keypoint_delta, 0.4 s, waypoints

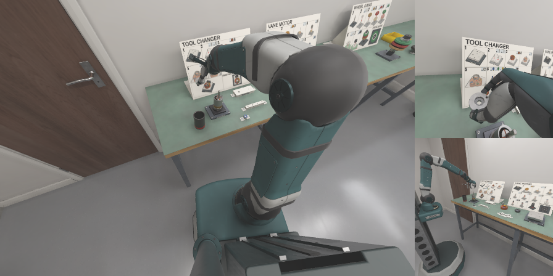R -32 436 607, -44 89 12, 26 0 97, 30, tips 15 13 125, 15 71 126, 6 45 63. Base. Camera 1483, 0 85 52, 100 0 0

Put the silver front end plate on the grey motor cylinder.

R585501461506500530507500497t501512498i502488497m500499500 B500500500
